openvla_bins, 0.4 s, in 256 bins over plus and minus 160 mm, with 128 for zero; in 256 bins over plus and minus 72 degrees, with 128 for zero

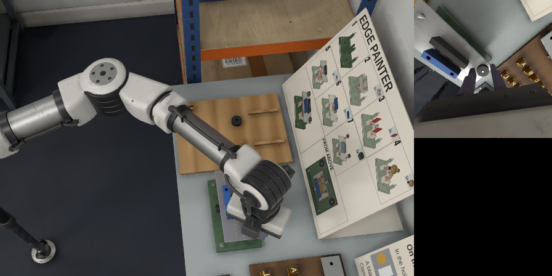R 96 188 968, 0 49 87, 90 37 -21, 33. Base. Camera 1017, -1 -49 -87

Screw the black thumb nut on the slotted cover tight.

128 127 128 128 83 49 76 128 128 128
